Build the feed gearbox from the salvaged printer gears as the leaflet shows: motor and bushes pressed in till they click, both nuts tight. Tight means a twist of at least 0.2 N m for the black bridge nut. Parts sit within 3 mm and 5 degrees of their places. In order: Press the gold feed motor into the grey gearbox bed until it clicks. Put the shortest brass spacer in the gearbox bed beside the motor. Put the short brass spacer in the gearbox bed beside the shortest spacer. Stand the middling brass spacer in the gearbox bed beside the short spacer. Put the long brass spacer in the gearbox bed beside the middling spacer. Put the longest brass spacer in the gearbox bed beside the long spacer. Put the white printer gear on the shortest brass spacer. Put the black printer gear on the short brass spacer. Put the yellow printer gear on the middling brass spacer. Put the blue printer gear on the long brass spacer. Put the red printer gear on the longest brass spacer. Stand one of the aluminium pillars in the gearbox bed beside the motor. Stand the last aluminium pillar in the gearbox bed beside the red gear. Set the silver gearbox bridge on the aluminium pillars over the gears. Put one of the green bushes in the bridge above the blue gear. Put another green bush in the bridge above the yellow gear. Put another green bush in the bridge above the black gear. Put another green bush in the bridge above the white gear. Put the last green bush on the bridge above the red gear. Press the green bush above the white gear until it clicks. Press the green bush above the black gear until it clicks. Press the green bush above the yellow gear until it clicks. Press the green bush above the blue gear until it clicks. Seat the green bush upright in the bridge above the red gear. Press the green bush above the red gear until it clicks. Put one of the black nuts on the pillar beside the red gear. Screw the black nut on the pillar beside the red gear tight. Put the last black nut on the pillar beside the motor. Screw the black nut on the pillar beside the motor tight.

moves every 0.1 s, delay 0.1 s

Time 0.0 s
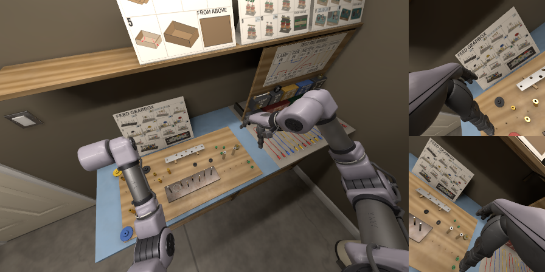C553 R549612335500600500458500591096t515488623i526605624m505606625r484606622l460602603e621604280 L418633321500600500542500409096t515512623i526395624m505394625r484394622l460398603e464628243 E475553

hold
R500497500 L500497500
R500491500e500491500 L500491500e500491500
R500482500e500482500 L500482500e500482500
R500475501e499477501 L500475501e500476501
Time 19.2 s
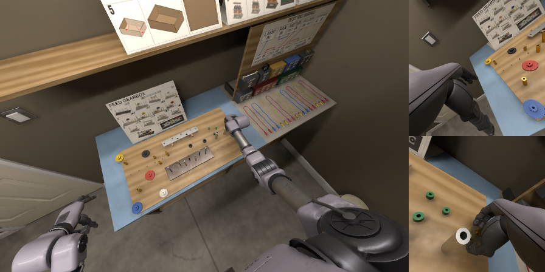C562 R544712381499600500477500597039t515518625i523572625m505573625r487573621l467570609e561642281 L379668249500600500547500412096t515512623i526395624m505394625r484394622l460398603e419639154 E471562

Rt500505500i500496500m500495500r500495500l501495500
Rt500505500i500496500m500495500r500495500l501495500
Rt500505500i500496500m500501500r500495500l501496500
Rt500501500i500496500m500501500r500495500l501496500
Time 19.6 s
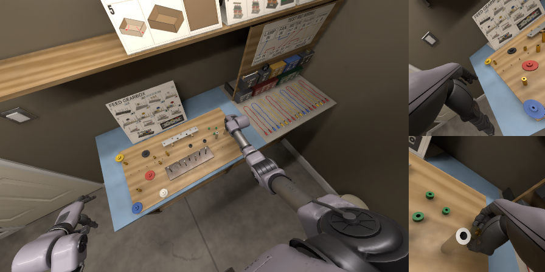C562 R544712382499600500477500597030t515523625i522568625m505569626r487567621l468564609e561642281 L379668249500600500547500412096t515512623i526395624m505394625r484394622l460398603e419639153 E471562

Rt500502499i500501500m500499499l500498500
R500501500t500501500i500501500m500498500r500499500l500501500
Rt500501500m500499500r500503500
Rt500499500m500500501r500504500l499502500
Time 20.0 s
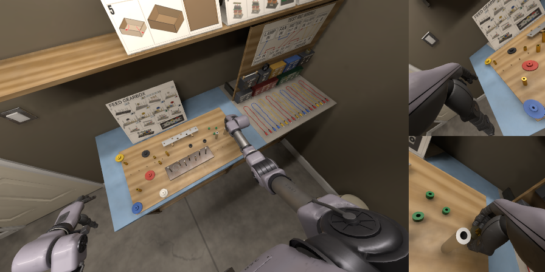C562 R544712382499600500477500597031t515523625i522568625m505569625r488563621l469562609e561642281 L379668249500600500547500412096t515512623i526395624m505394625r484394622l460398603e419639153 E471562

Rt500499500i500501500m500501500r500504500l500502500
R500499500t500498500m500502500r500503500l500502500
R500498500t500498500i500502500m500502500r500503500l499503500
R500493500t500495500i501506500m500506500r499506500l499506500
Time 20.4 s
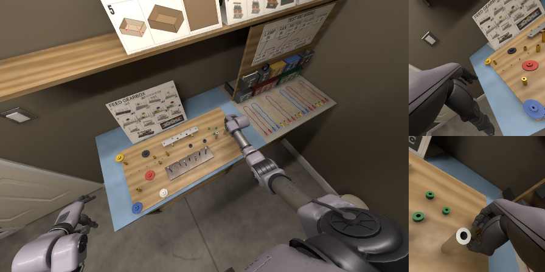C562 R544712382499600500477500597033t515521625i522569625m505571626r487568622l468565609e561642281 L379668249500600500547500412096t515512623i526395624m505394625r484394622l460398603e419639153 E471562

R500487500t500493500i501509500m500508500r499510500l498512500
R501479500t500490500i501511500m500510500r499512500l497515500
R501473500t500490500i501511500m500510500r499512500l497513500
R500473500l499507500
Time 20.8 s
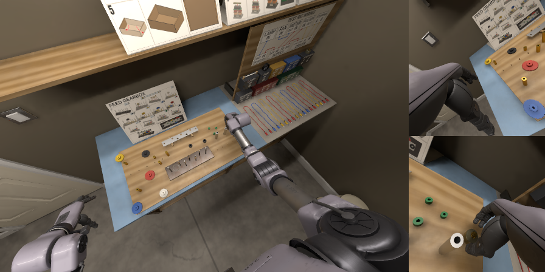C562 R544705382499600500477499597051t515513625i523579626m505580626r486579622l465579609e563643280 L379668249500600500547500412096t515512623i526395624m505394625r484394622l460398603e419639154 E471562

R499478500l499503500
R500487500r500502500l499503500
hold
hold
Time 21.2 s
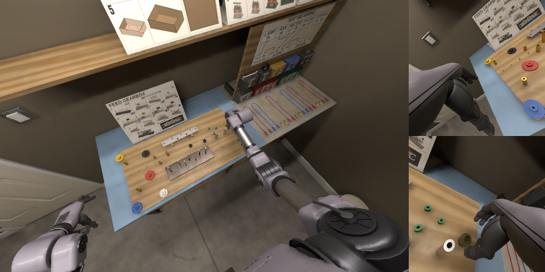C562 R544697381499600500477500597062t515508625i524585626m505585626r486585622l464585609e565643278 L379668249500600500547500412096t515512623i526395624m505394625r484394622l460398603e419639153 E471562

R500502500t500499500m500499500r500499500
R500513500500500499500t500503500i500496500m500496500r500496500l501496500
R500526499i500495500m500495500r500495500l501495500
R500530499m500494500r500495500
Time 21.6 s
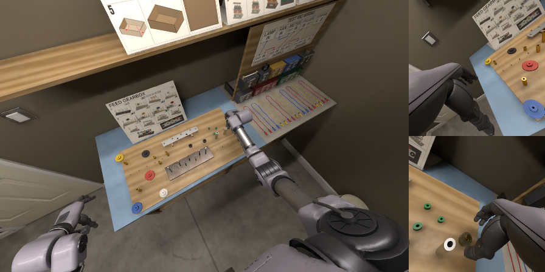C562 R544701381500600500477500597059t515509625i524583626m505583626r486583622l464584610e565643279 L379668249500600500547500412096t515512623i526395624m505394625r484394622l460398603e419639153 E471562

R500526499t500503500i500495500m500494500r500495500l501496500
R499517500t500503500i500495500m500494500r500495500l501495500
R500512500t500503500i500495500m500494500r500495500
R500506500t500504500i500495500m500494500r500495500l501496500
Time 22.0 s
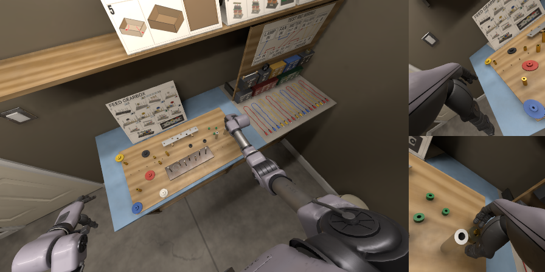C562 R544710381500600500477500597049t515512625i523577626m505576626r487577622l466578609e562642280 L379668249500600500547500412096t515512623i526395624m505394625r484394622l460398603e419639154 E471562

R500503500t500504500i499495500m500494500r500495500l501496500
Rt500504500i499495500m500494500r500495500l501496500
Rt500505500i499495500m500494500r500495500l501496500
Rt500506500i499494500m500499499r500495500l501495500
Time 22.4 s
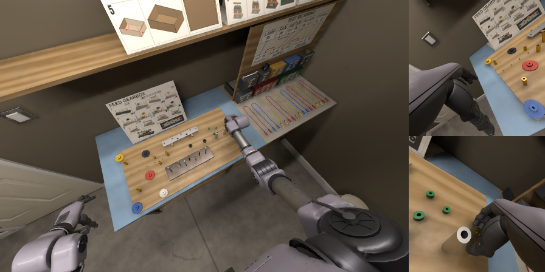C562 R544712381500600500477500597038t515516625i523571626m505569626r487571622l467573609e561642280 L379668249500600500547500412096t515512623i526395624m505394625r484394622l460398603e419639154 E471562

Rt500506500i499494500m500501499r500495500l501495500
Rt500506500i499494500r500495500l501495500
Rt500502500i499494500r500495500l501495500
Rt500512497i500494498m500497499r500495500l501494500
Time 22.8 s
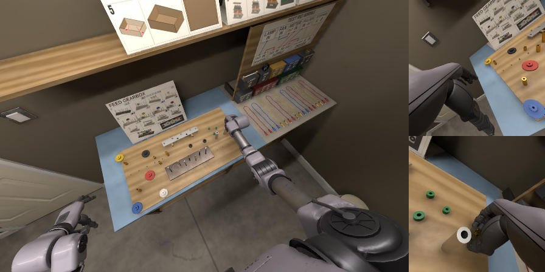C562 R544712381500600500477500597031t515521625i522566626m505569625r488565622l468567609e561642280 L379668249500600500547500412096t515512623i526395624m505394625r484394622l460398603e419639154 E471562

Rt502524493i499489496m500493498
R500498500t503534487i499484493m500491497
R501487499t504532488i499482493m500491497
R503475497t504528491m500490497r500499500l500499500
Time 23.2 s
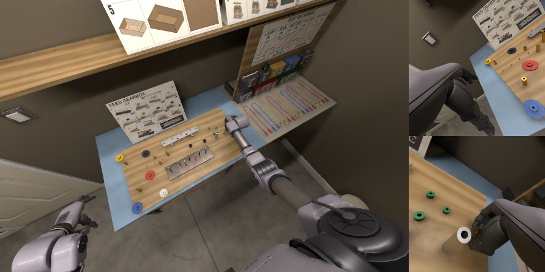C562 R544711381500600500477500597026t514526624i522567626m505568625r488561622l469562609e561642280 L379668249500600500547500412096t515512623i526395624m505394625r484394622l460398603e419639154 E471562

R511469485t504521494i499482495m500490497
R518469472t504525492i498481494m500489497
R523471462t504529489i498479493
R525471460t504533487i498478492m500488496
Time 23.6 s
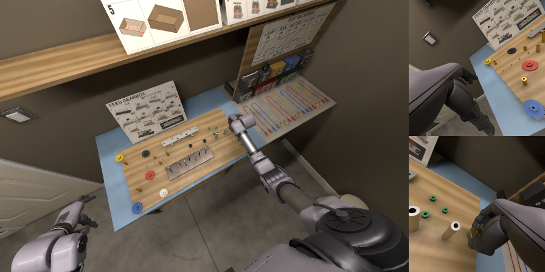C562 R549699373500600501477500597026t515525624i522566626m505568625r488560622l469561609e571646272 L379668249500600500547500412096t515512623i526395624m505394625r484394622l460398603e419639153 E471562

R526471458
R526472458
R526472459t505532488
R525474461
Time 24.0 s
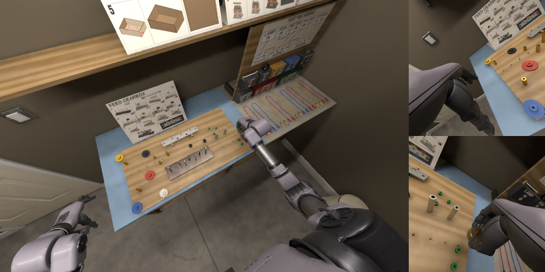C562 R559687356501600501477499597026t514526624i522566626m505568625r488560622l469561609e592646258 L379668249500600500547500412096t515512623i526395624m505394625r484394622l460398603e419639153 E471562

R522481465
R516490473
R508497486
R503499496
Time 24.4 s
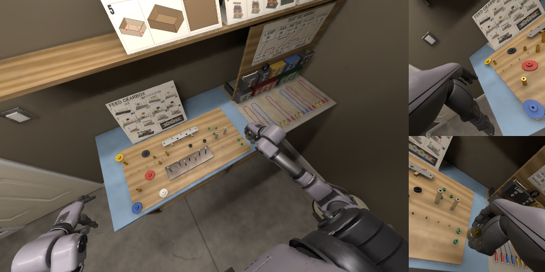C562 R566680343501600501477500597026t514526624i522566626m505568625r488560622l469561609e614636249 L379668249500600500547500412096t515512623i526395624m505394625r484394622l460398603e419639153 E471562

hold
hold
R500500500
B500506502
Rt506532488 B501516507
